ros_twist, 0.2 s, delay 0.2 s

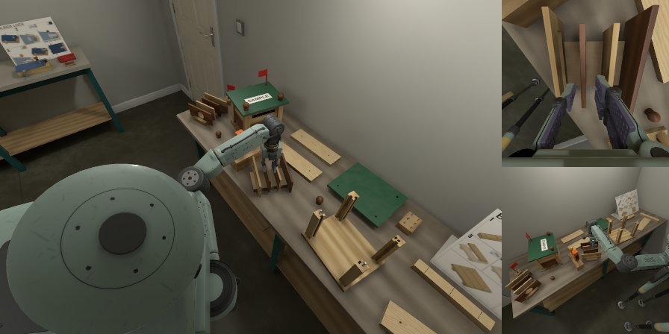R 475 522 134, 0 0 -100, 100 4 0, 32. Base. Camera 312 -158 957, 7 64 -76, 99 -12 0

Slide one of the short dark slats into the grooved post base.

twist: {linear: {x: -0.003, y: 0.002, z: 0.000}, angular: {x: 0.00, y: 0.00, z: 0.00}}
gripper: {position: 0.032}
cmd_vel: {linear: {x: 0.000, y: 0.000}, angular: {z: 0.00}}
